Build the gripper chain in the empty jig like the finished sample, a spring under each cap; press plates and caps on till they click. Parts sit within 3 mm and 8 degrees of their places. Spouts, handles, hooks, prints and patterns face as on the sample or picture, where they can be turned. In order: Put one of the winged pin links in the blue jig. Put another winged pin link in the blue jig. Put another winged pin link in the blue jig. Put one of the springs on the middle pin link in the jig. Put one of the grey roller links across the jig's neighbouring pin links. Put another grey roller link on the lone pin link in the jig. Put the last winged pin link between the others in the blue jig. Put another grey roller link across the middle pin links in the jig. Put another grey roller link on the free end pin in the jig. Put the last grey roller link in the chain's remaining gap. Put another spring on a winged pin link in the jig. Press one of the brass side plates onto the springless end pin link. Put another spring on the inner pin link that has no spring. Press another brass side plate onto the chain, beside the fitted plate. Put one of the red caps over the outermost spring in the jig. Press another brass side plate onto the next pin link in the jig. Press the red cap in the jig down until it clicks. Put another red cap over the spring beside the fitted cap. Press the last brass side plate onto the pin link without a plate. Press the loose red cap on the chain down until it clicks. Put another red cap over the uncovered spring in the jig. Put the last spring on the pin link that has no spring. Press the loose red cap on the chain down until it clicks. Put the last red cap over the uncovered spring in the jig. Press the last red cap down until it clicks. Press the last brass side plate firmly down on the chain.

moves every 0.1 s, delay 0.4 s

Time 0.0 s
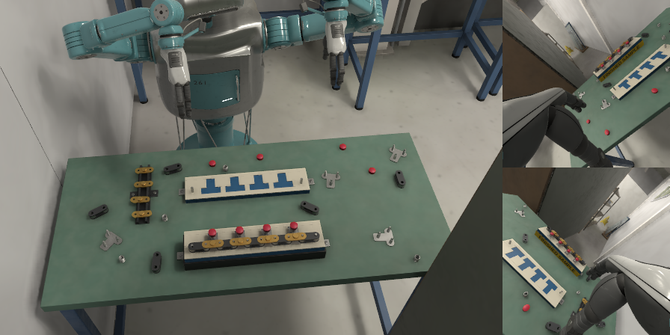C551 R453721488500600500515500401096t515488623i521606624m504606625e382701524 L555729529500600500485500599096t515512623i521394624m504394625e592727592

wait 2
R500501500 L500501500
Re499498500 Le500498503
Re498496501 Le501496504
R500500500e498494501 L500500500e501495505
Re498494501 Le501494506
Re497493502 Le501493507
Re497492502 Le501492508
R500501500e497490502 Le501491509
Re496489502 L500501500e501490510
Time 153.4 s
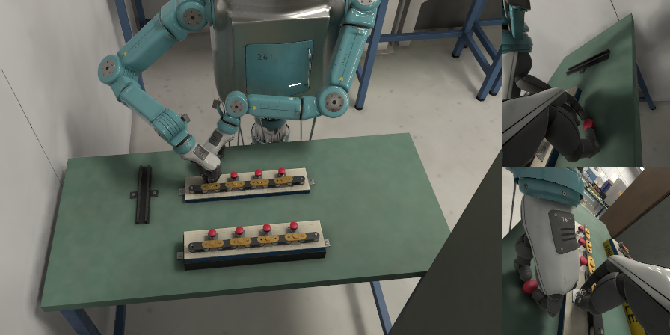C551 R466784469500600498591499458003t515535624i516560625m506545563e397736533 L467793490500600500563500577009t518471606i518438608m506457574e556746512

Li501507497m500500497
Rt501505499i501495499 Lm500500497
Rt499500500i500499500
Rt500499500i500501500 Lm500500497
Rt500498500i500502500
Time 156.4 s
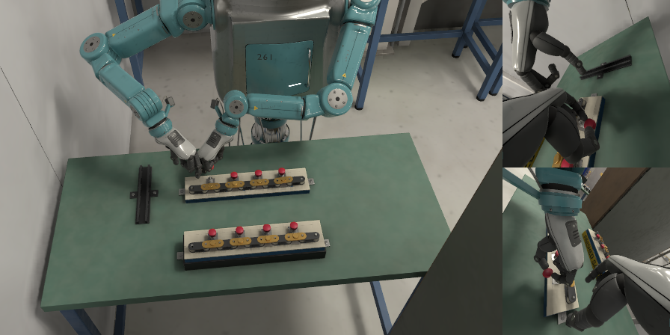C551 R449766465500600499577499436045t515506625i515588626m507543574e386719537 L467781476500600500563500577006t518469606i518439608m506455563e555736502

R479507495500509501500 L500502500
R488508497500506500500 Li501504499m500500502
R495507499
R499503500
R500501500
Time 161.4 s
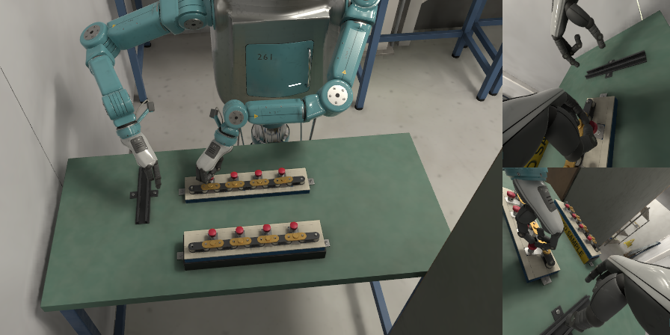C551 R426768460501600500551499414046t515505625i515588626m507543574e385719546 L466782468499600500563501577000t517463606i519448607m506457574e555732500

L502493500t500514503i496479501
R500500500 L501489500t500513503i498488501
L500487500t500504500i500498500
L500485500t499505499i499498500
L505480500t497508500i499492500e506486490
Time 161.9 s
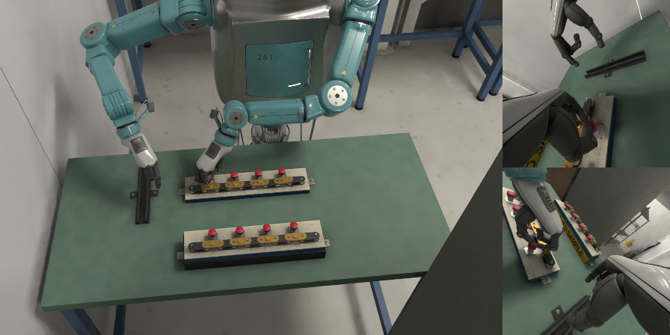C551 R426768460501600500551499414046t515505625i515588626m507543574e385719546 L466782469500600500564500577006t517468606i518437607m506456574e555733500

L515475500500499500500t497513507i498486508e516480484
L528474501500497500500t498515514i499485515e527484484
L541477502500495500500e537497490
L550482502500494500500t499506507e544505496
L554488502501494500500e547505499
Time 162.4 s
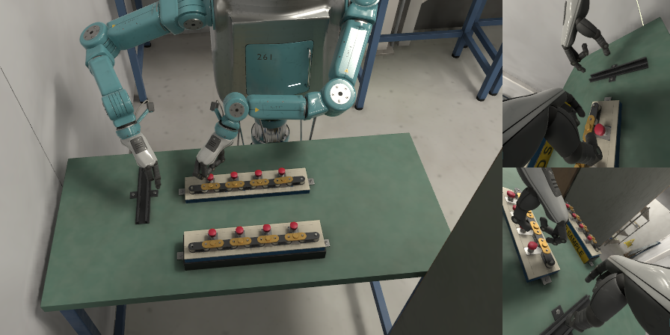C551 R426768460501600500551499414046t515505625i515588626m507543574e385719546 L468774468500600500563500577025t516480607i516425608m506456574e556730498

L554494502501494499500t500500501e548503502
L553498502500495499500t501500500e547503505
L553500502500495499500t501502501e548502508
L553501502501494500500t501502500e548501511
L553501502501494500500e548499515
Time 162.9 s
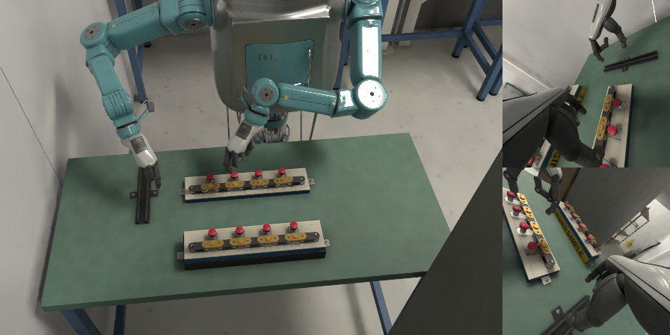C551 R426768460501600500551499414046t515505625i515588626m507543574e385719546 L491764470499600500556501583044t514493621i515412622m506456574e575727493

L553501502500494499500t499500500e547497518
L553500502500494499500t500500501e546495521
L552500502501494500500t500500501e546493524
L552501502501495500500t501500500e545490527
L553501502500495499500e544488530
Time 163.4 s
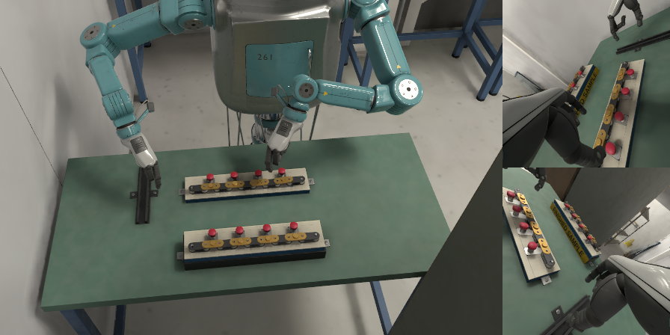C551 R426768460501600500551499414046t515505625i515588626m507543574e385719546 L518764471499600499548501588045t515495621i515412622m506456574e601728498

L551501502500495499500t500500499e540487531
L546502502500495500500t498500500e535486531
L537504501500496500500t500501500
L527507500500497500500
L516508500t501500500
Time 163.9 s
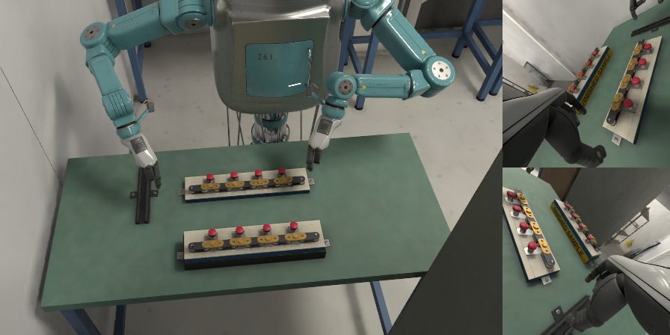C551 R426768460501600500551499414046t515505625i515588626m507543574e385719547 L546764472500600499539501592045t515494621i515412622m506456574e624724512

L507507500
hold
L500502500
hold
L500500500500499500500
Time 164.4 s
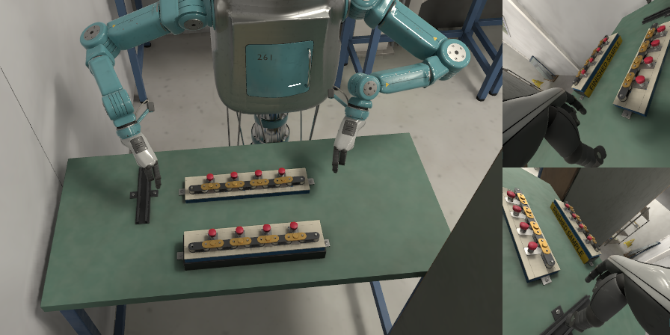C551 R426768460501600500551499414046t515505625i515588626m507543574e385719546 L561767473499600499534501594045t515495621i515412622m506456574e637719525

L500500500
hold
hold
L490502498500502500500t500496495i500505493
L479505497501504500500t500495491
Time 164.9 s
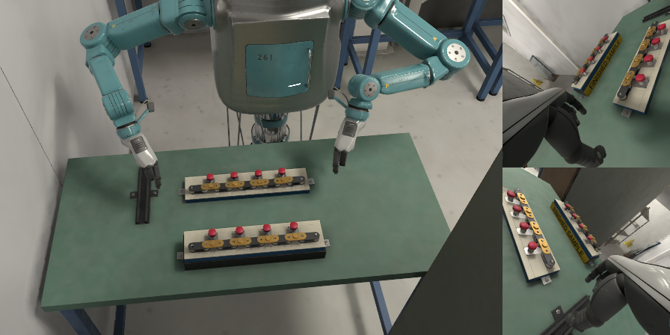C551 R426768460501600500551499414046t515505625i515588626m507543574e385719546 L561768473500600499533501594045t515494621i515412622m506456574e637719525

L466509494501507500500t500495491i500504492
L457511493500508500500t500496492i500503492
L453513493500509500500t501495493i500504492
L452514493500509500500t501495495i500504495e463514474
L452514492500509500500t501495497i501505498e462511476
L454515492499509500500t501495498i501505499e462511479
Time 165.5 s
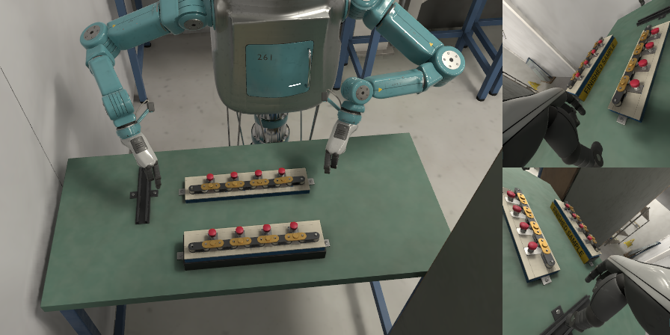C551 R426768460501600500551499414046t515505625i515588626m507543574e385719546 L553770472500600500538500592037t515489614i516418615m506456574e632723520

L462515494500507500500t500495499e468510486
L472514496500505500500t500495500i500505500e477508492
L485510498t500497500i500505500
L495506500i500505500
Lt501499500i501505500
